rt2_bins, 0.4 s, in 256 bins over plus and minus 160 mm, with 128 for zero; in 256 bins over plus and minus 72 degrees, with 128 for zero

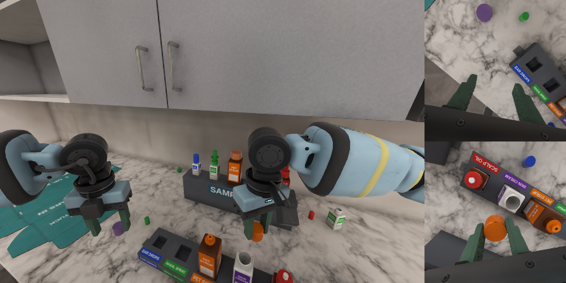R 442 -104 161, 0 -1 -100, -34 94 -1, 33. L 462 256 143, 1 0 -100, 20 -98 0, 59. Base. Camera 199 0 472, 94 0 -34, 0 -100 0

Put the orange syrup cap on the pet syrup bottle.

0 128 195 139 128 128 174 189 128 128 128 128 128 128 119 128 128 128
